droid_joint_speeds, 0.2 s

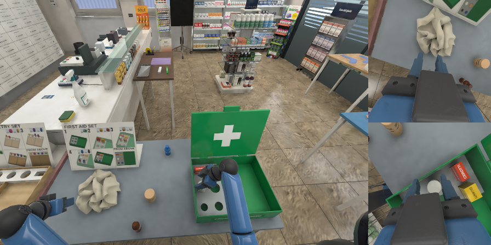R joints -1 -2 114 27 -99 -60, 457 -112 908, 19 45 -87, 93 -38 1, 55. L joints 52 -3 132 20 -105 -32, 368 461 994, 49 9 -87, 17 -99 0, 34. Torso joints 716. Base. Camera 113 -7 1647, 73 -6 -68, -8 -100 0

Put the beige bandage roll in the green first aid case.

[-0.74, 0.06, 0.17, -0.38, 0.07, 0.92, 0.10, -0.01, 0.00, 0.00, 0.00, 0.00, 0.00, 0.64, 0.000, 0.000, 0.000, 0.00]
